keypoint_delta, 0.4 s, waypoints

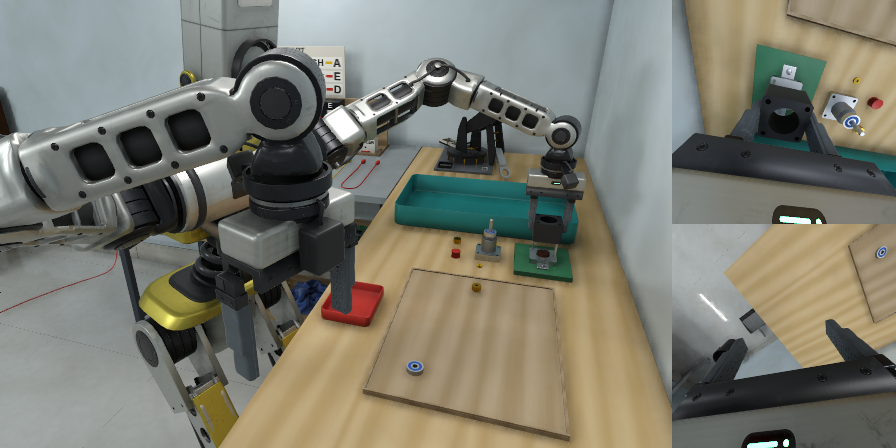R -41 270 363, 0 100 0, 66 0 75, 110. L 460 468 987, 0 100 0, -94 0 34, 57. Base. Camera 1369, -1 42 91, 100 3 0

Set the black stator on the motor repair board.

R500500500 L494445491509500498490500505 B500500500
